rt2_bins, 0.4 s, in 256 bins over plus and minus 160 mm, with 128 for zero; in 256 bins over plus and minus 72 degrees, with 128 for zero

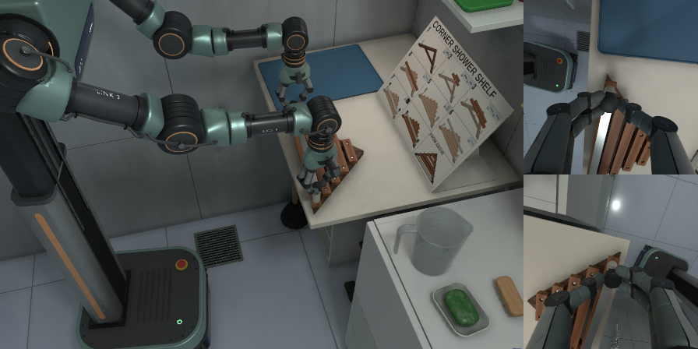R 620 -116 93, 0 0 -100, -91 -41 0, 14, tips 0 -16 145, 12 14 146, -12 17 146. L 595 206 92, -1 0 -100, 97 23 0, 15, tips 0 17 145, 12 -16 147, -12 -15 146. Base. Camera 464 -940 1098, 1 66 -75, 100 -7 -5

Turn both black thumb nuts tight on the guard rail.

0 127 128 129 128 128 133 251 128 116 133 128 135 130 128 139 132 128 128 130 127 128 132 226 128 136 131 128 120 130 128 122 130 128 128 128
